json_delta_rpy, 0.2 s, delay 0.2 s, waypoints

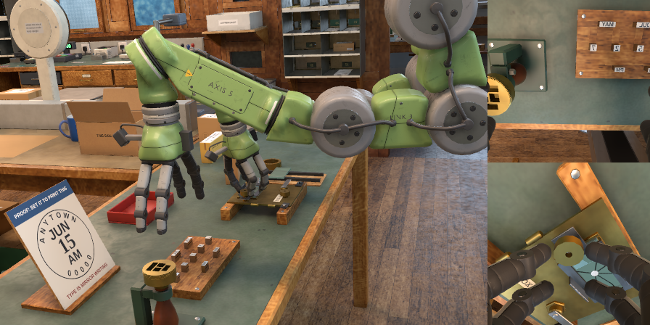R 495 -137 67, -12 -19 -97, 83 -55 0, 27, tips 18 -21 146, 18 22 147, -18 22 147, -18 -22 147. L 483 285 185, 0 0 -100, 0 -100 0, 126, tips 18 74 147, 18 -74 147, -18 -74 147, -18 74 147. Base. Camera 54 1066 535, 34 -89 -30, -94 -33 -7

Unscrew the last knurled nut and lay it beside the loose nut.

{"right": {"position": {"x": 0.4, "y": -0.7, "z": -0.6}, "rotation": {"roll": 0.0, "pitch": 0.1, "yaw": 2.5}, "grip": 0.18, "thumb": {"thumb_x": 0.0, "thumb_y": 2.5, "thumb_z": 1.0}, "index": {"index_x": 0.0, "index_y": -4.0, "index_z": 0.0}, "middle": {"middle_x": 0.0, "middle_y": -4.0, "middle_z": 0.0}, "ring": {"ring_x": 0.0, "ring_y": 4.0, "ring_z": 0.0}}, "left": {"position": {"x": 0.2, "y": 0.1, "z": -0.1}, "rotation": {"roll": 0.0, "pitch": -0.1, "yaw": 0.0}}, "base": {"forward": -0.4, "left": -0.3, "turn_left": 0.0}}
